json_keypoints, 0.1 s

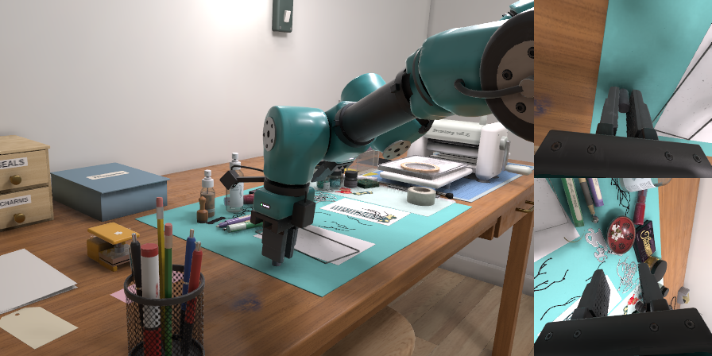R 915 -290 111, 65 -12 -75, 74 -13 66, 40. L 826 -54 26, 10 0 -99, 0 -100 0, 14. Camera 412 523 322, 59 -77 -24, -79 -61 3
{"right": {"points": [836.7, -275.7, 200.4, 893.2, -286.1, 90.9, 937.2, -293.9, 130.6]}, "left": {"points": [813.7, -54.0, 145.9, 825.9, -70.8, 26.5, 826.0, -36.8, 26.5]}}

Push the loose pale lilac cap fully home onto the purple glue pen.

{"right": {"points": [838.3, -272.7, 198.9, 894.8, -283.1, 89.4, 938.8, -290.9, 129.1]}, "left": {"points": [813.7, -52.2, 150.8, 825.8, -68.5, 31.7, 825.9, -39.8, 31.2]}}
